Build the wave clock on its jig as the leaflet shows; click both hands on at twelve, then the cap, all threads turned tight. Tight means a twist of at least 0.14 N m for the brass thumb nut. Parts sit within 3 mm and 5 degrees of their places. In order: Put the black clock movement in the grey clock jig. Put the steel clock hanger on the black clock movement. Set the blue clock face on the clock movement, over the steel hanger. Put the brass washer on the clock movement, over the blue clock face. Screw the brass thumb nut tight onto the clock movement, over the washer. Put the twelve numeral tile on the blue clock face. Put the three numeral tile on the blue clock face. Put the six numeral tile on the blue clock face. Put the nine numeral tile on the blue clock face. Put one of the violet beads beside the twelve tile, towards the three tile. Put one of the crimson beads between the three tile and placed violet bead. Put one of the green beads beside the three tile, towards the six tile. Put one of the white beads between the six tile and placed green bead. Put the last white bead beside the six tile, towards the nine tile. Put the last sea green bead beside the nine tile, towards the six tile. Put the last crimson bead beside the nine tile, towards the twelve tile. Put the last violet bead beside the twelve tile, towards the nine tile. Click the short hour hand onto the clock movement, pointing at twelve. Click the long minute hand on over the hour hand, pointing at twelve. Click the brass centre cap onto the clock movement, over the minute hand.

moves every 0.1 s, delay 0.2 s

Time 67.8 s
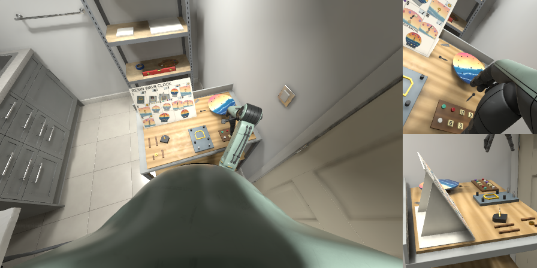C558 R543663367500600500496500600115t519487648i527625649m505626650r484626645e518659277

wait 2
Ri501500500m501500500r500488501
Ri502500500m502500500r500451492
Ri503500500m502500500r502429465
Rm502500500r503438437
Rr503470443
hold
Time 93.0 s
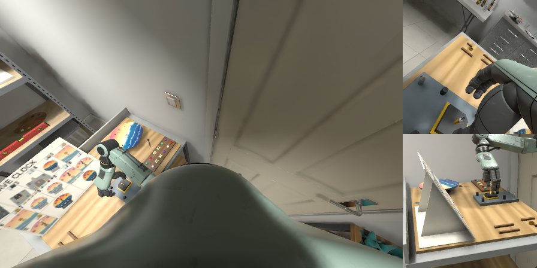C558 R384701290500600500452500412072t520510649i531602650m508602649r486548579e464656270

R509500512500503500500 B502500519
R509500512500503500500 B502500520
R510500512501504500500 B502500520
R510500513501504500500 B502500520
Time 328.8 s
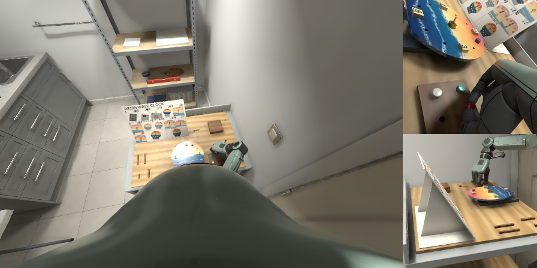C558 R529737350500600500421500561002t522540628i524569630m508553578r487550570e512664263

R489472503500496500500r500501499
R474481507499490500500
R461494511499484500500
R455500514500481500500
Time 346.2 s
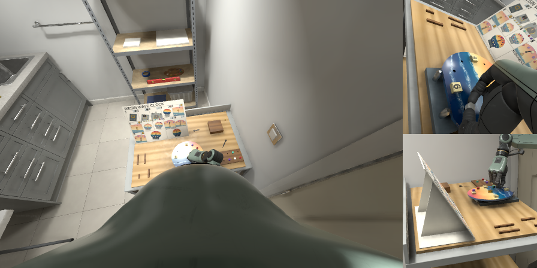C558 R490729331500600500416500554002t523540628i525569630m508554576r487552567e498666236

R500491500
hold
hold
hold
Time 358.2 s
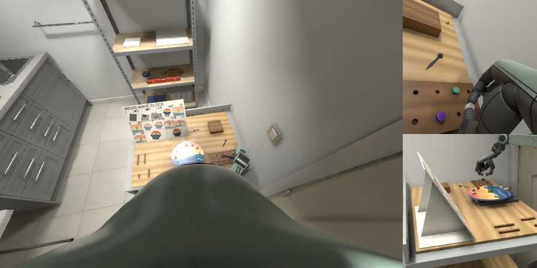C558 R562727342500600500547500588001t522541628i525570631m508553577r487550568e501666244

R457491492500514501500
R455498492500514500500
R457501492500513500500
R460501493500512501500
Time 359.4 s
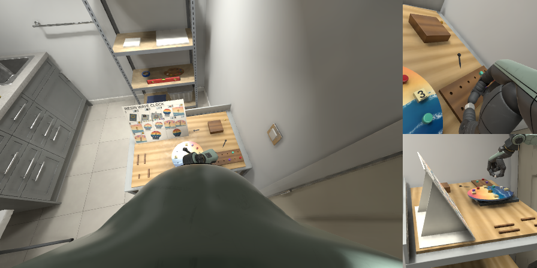C558 R510720332501600501584498554002t522541628i525570631m508554576r487551567e503665226

R450501491499503501500
R448501491499503502500
R448502491498503502500
R454505492498502501500
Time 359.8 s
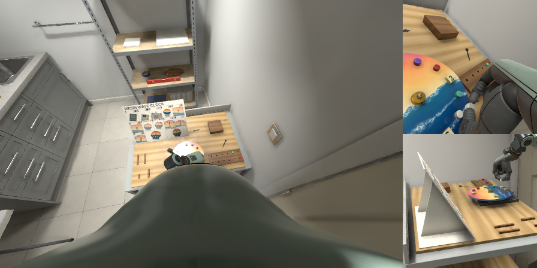C558 R488720328501600502587498549002t522541628i525570631m508554576r487551567e506666233

R468513494498501501500
R482516497
R493510499
hold
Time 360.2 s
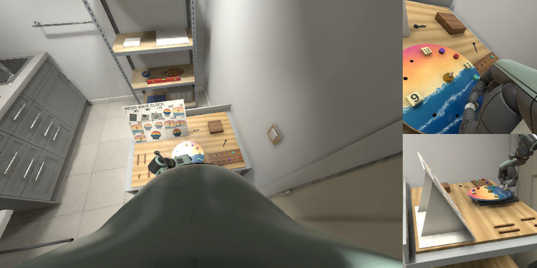C558 R471724325501600501589498546002t522541628i525570631m508554576r487551567e503666241

hold
R499506500
R498511500
R499510500
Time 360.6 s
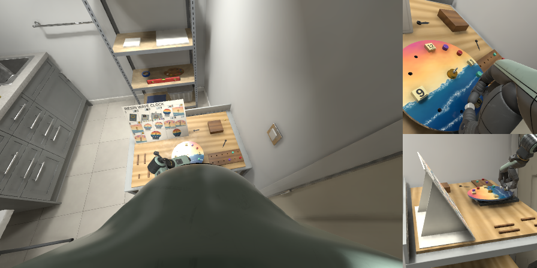C558 R470725325500600500589500546002t522541628i525570631m508554576r487551567e501666242

R500507501
R500504500
hold
hold
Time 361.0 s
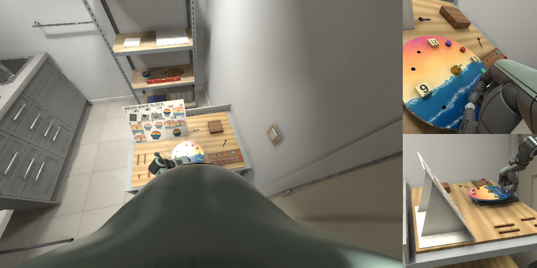C558 R470729325500600500589500546002t522541628i525570631m508554576r487551567e501666242

R500500500
Rt501506498i501493497
R500501500t500502499i500498499
R500503500t500499500i500501500
hold
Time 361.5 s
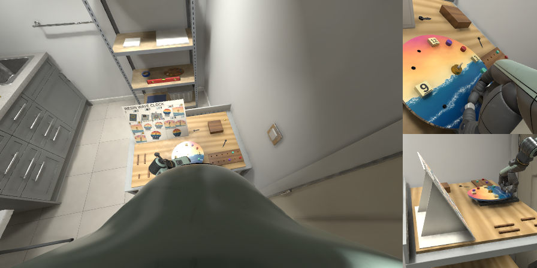C558 R470730325500600500589500546002t523541628i525570631m508554576r487551567e501666242

R500501500500501500500t500499500i500501500
Rt500499500i500501500
R500499500t500497500i500503500
R500491500t500495500i499505500
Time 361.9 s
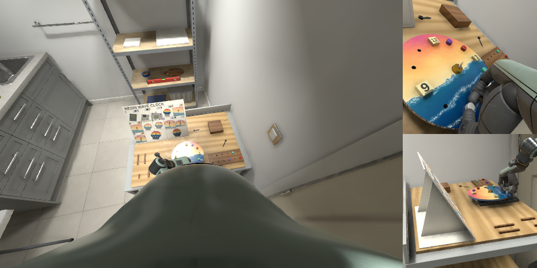C558 R470730325500600500589500546004t522539629i525571631m508554576r487551567e501666243

R503484501t500496500m500500501r500500501
R518485506t500499500m500499506r500498506
R535491511500501500500t500501500m500498509
R546496514t500502500m500498509r500499506
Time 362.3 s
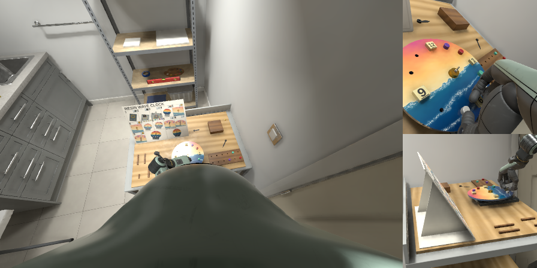C558 R471726325500600500589500546011t522535628i524576631m508554576r487551568e501666242

R550499516501501500500m500500507r500499507
R551500516501502499500m500500505r500499506
R551500516
R550500516501501499500r500500502
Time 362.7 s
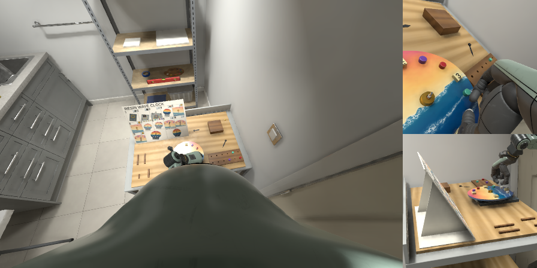C558 R491724332499600500590501544008t522536628i524576631m508552587r487549576e503666237

R550500516501502499500
R551500517
R552500517501502499500
R551500516
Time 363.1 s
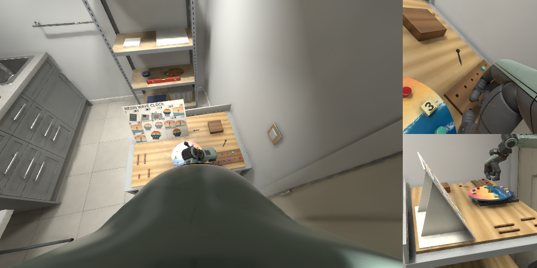C558 R511724338499600499591501542008t522537628i524576631m508552589r487548579e501666237

R551500517501501498500
R551500517500502498500
R551500517
R550501517501501499500
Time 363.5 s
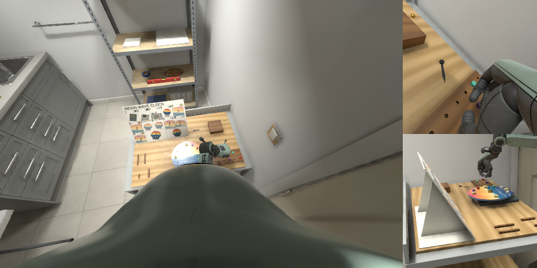C558 R537725346499600500592501540008t522537628i524576631m508552589r487549580e500666243

R547504515501502499500
R533514510
R517521506
R506515502
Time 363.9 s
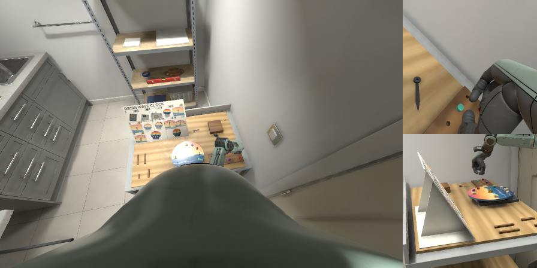C558 R558726353499600500593501538008t522537628i524576631m508552589r487549580e503666254

R501505501
hold
hold
R500509501
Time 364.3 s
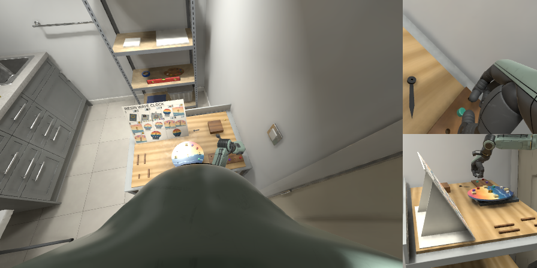C558 R560731354500600500593500538008t522537628i524576631m508552589r487549580e505665257

R500518501
R500518500
R500513500
R500507500
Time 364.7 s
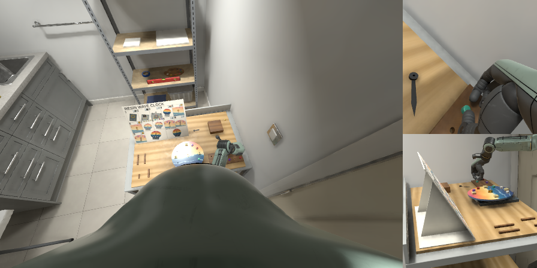C558 R560736354500600500593500538008t522537628i524576631m508552589r487549580e505665258

hold
hold
Rt500501500i500498500
Rt500504500i501495500
hold
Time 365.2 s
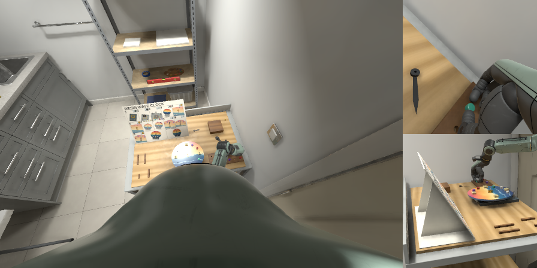C558 R560739354500600500593500538008t522537628i524576631m508552589r487549580e505665259

Ri501495500
Ri500495500
Rt500500499i500498499r500500499
Rt501503497i501496497m500500497r500500497
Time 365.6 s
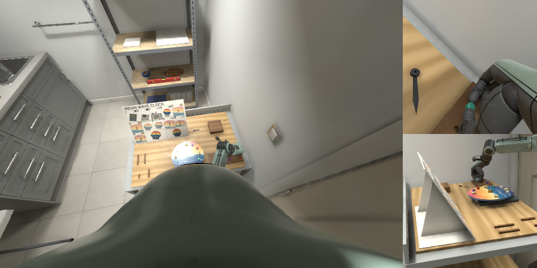C558 R560739354500600500593500538002t522540629i525571631m508552589r487549580e505665259

Rt501507496i501494496m500500496r500500496
hold
Rt500508498i501492497m500500496r500500497
Rm500500496r500500497
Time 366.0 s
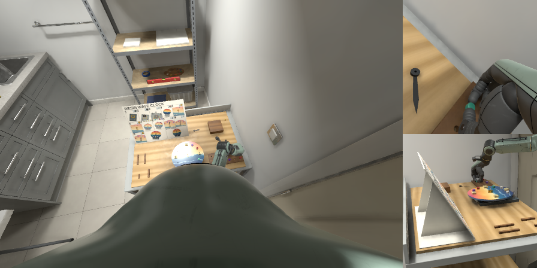C558 R560739354500600500593500538002t523540627i525570630m508552586r487549576e505665259

Rm500500496r500500497
Rt501508497m500500496r500501497
R500499500m500500496r500501497
R500496500
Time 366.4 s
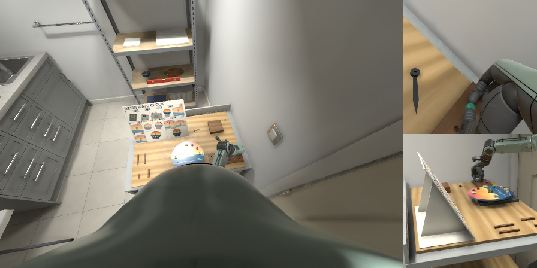C558 R560739354500600500593500538001t522541628i524570631m508552581r487549573e505665259

R500492500i502491496m500501497r500501497
R500488500
R500484500
R499474499m500501499r500501498
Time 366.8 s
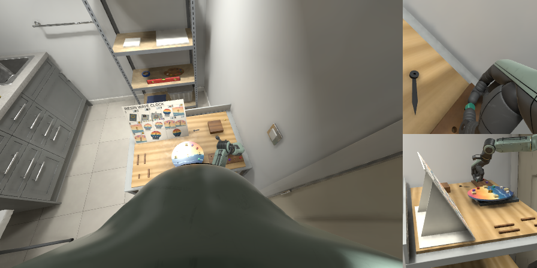C558 R560736354500600500593500538001t522541628i525570631m508553577r487550569e505665258

R494466499
R476474495
R457488490
R448496488
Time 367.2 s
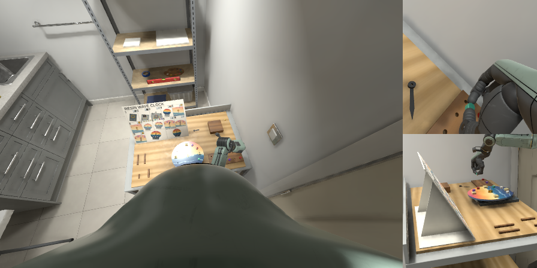C558 R558724353500600501593500538002t522541628i525569631m508554576r487551567e504665256

R447499488
R447501488
R447502488
R447501488
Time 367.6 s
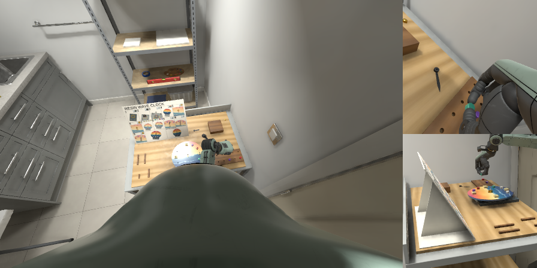C558 R536722348501600501593499538002t522540628i525569631m508554576r487551567e501666248

R447501488
R446501488
R446501488
R447501488
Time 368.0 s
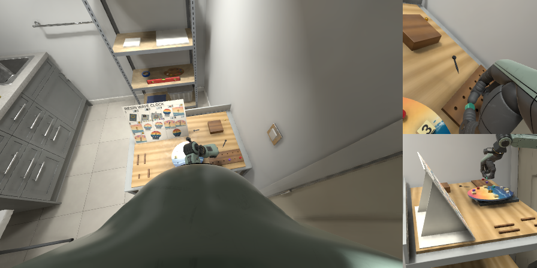C558 R515723344501600501593499538002t522540628i525569631m508554576r487551567e500666242

R447501488
R447501488
R447501488
R447500488
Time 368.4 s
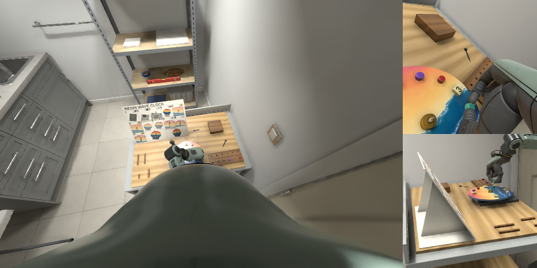C558 R488723338501600501593499538002t522540628i525569631m508554576r487551567e500666244

R448501489
R459507492
R473511494
R487508496
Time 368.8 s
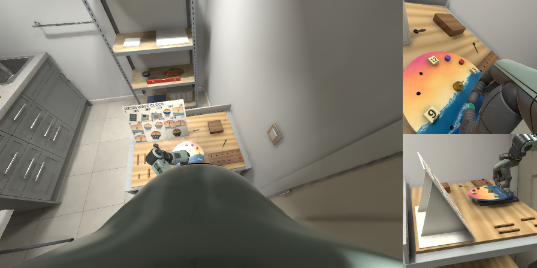C558 R466723333501600501593499538002t522540628i525569631m508554576r487551567e495666250

hold
hold
hold
R499505501
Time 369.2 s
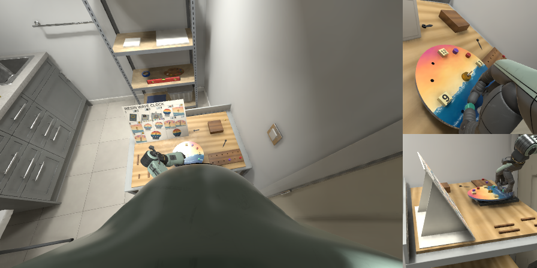C558 R461726331501600500593499538002t522540628i525569631m508554576r487551567e492666252

R499509501
R500509501
R500506501
R500503500
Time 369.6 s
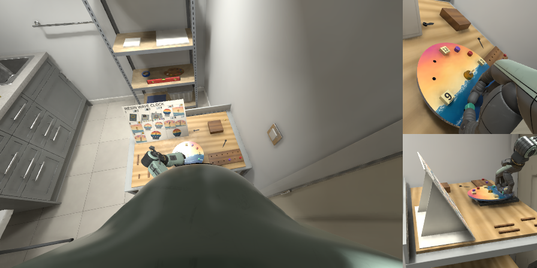C558 R461728331500600500593500538002t522540628i525569631m508554576r487551567e492666252

hold
hold
hold
R500502500t501504499i500496498
R500503500t499500500i500499500
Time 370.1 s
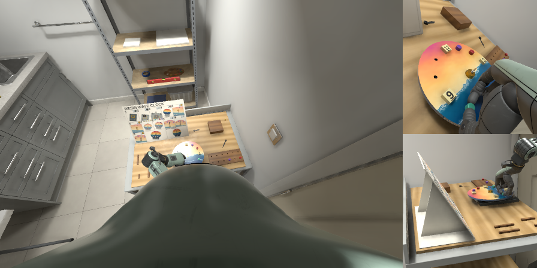C558 R461730332500600500593500538002t522540628i525569631m508554576r487551567e492666253

Rt500499500i500501500
hold
Rt500499500i500501500
R501499500i500501500
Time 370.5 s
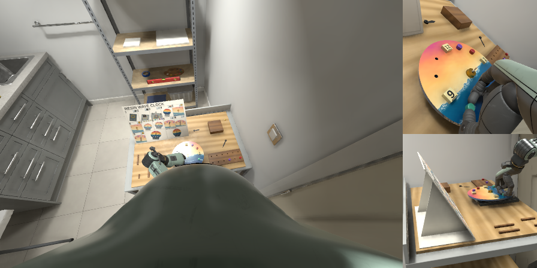C558 R461730332500600500593500538004t522539629i525570631m508554576r487551567e492666253

R501492500t500495500i500505500
R503485500
R515485501500503500500t500497500i499505500m500499503r500499503
R530490503500507500500t500501500i499502499m500499508r500498506
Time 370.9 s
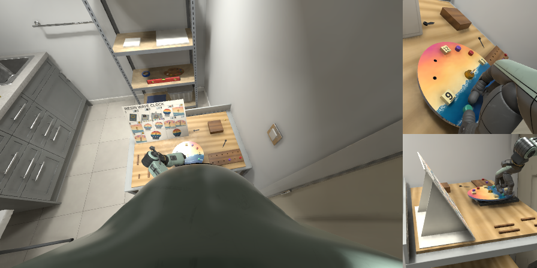C558 R461728332500600500593500538008t522536629i525573631m508554576r487551567e492666252

R542496505500510500500m500498509r500499508
R549499505500511500500m500499509r500499507
R551500505500511500500m500500506r500499506
R550500505500512499500r500499504
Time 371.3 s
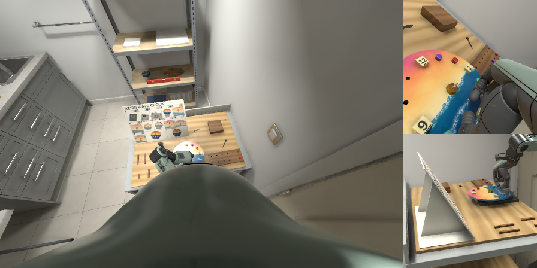C558 R476724333499600500596501527009t522536629i524576630m508552584r487550574e495666250

R550500505500512499500r500499503
R551500506501511499500m500500501
R551500506501511499500r500500501
R551500506500512499500
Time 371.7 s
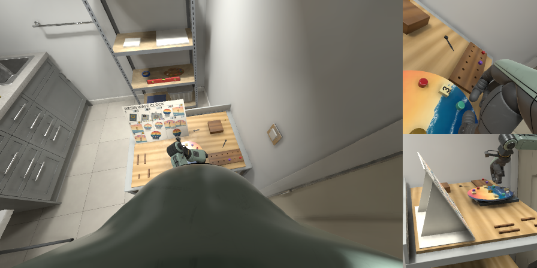C558 R498724335499600500600501509009t522536629i524577630m508552589r487548579e499666248

R551500506500512498500
R550500506500511498500
R550500506500512499500
R551500506501512499500
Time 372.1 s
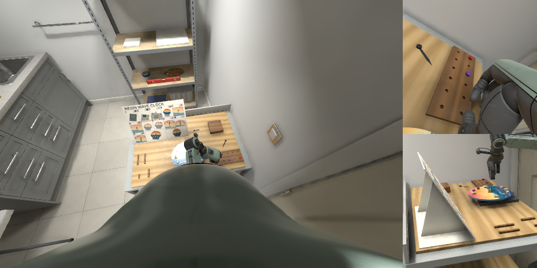C558 R521724338499600500600501492009t522536629i524577630m508552589r487548580e499666250

R551500506500511498500
R551500506500511498500
R551500506500512499500
R551500506500512499500
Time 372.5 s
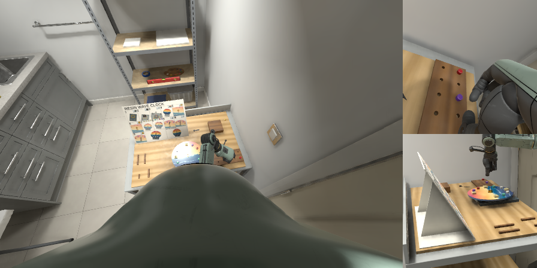C558 R544724340499600500597501474009t522536629i524577630m508552589r487548580e501665257

R550502506500511499500
R545506506500510499500
R529514504500507498500
R513520502
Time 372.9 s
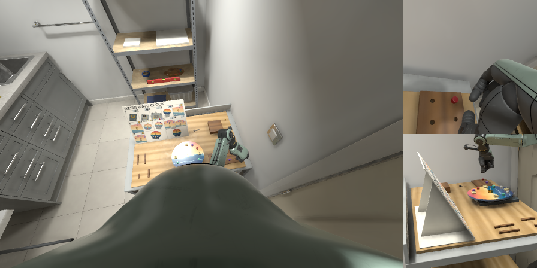C558 R566725342498600500591501457009t522536629i524577630m508552589r487548580e508663269

R504514501
hold
R500500501
hold
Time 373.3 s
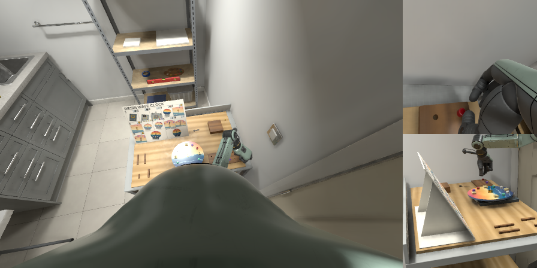C558 R572731343500600500589500454009t522536629i524577630m508552589r487548580e512661274

R500502500
R500509500
R500517500
R500516500
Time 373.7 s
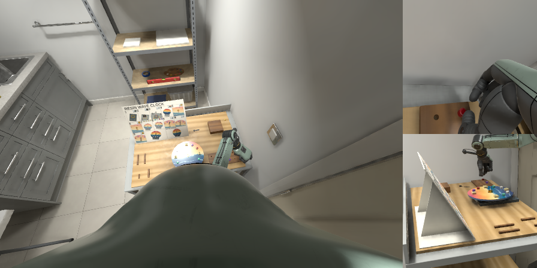C558 R572732343500600500589500454009t522536629i524577630m508552589r487548580e512661274

R500512500
R500507500
hold
hold
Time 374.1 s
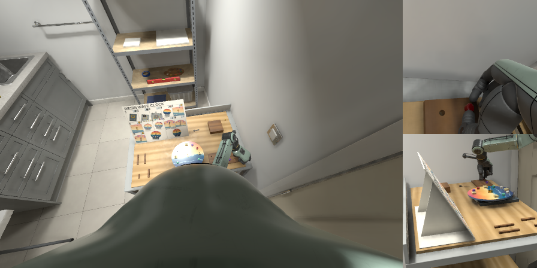C558 R572739343500600500589500454009t522536629i524577630m508552589r487548580e512660276

Rt501501500i500499500
Rt500504500i500496500
hold
Ri500496500
Rt500502500i500496500
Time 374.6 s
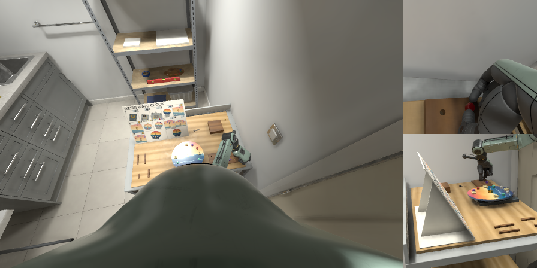C558 R572739343500600500589500454006t522538629i524574630m508552589r487548580e512660276

Ri500496500
Rt500498499i500499499
Rt501502498i501497498m500500497r500500497
Rt501506496i501494496m500500496r500500496
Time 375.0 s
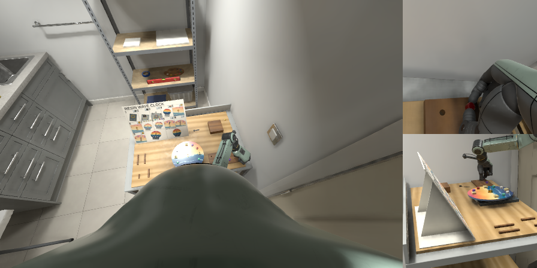C558 R572739343500600500589500454002t522540629i524571631m508552589r487548580e512660276

Rt501507497
Rt501508497i501493497m500500496r500500496
Rm500500496
Rm500500496r500500497
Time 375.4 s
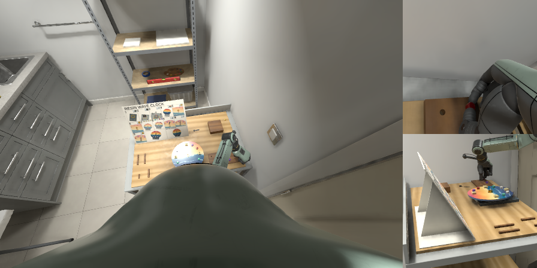C558 R572739343500600500589500454001t522540627i524570629m508552585r487548576e512660276

Ri502492497m500500496r500501497
Rm500500496r500501497
R500499500
R500495500t501508497m500501497r500501497
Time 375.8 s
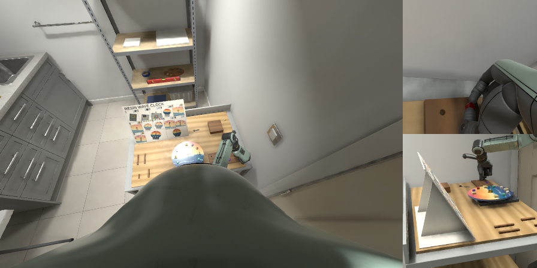C558 R572739343500600500589500454001t522541628i525570630m508552580r487549572e512660276

R499492500
R500489500
R500486500i500492496m500501499r500502498
R500476500
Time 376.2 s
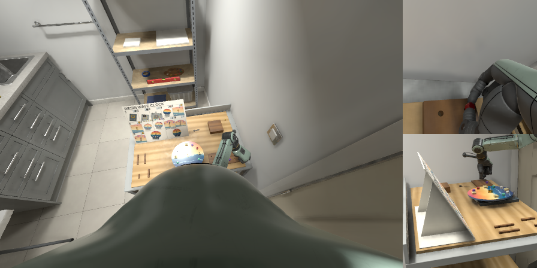C558 R572736343500600500589500454002t522541628i525570630m508553577r487550569e512661275

R497467500
R484468501500497500500
R469474503500493501500
R457486504500490500500
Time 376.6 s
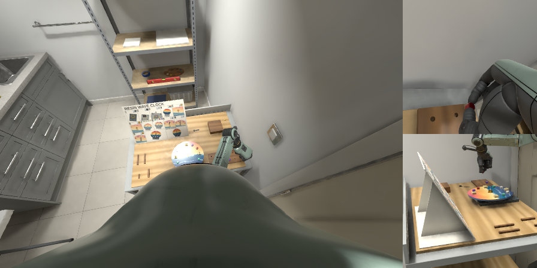C558 R571725343500600500589500454002t522541628i524570630m508554576r487552567e511661273

R450496504499488500500
R447500504499487501500
R447501504500487501500
R447502504500487501500
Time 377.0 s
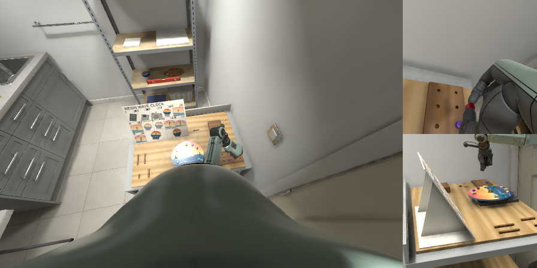C558 R551719345501600500595499469002t522541628i524570630m508554576r487552567e505664267

R447501505500487501500
R447501505500487501500
R447501504500487501500
R447501504500487501500
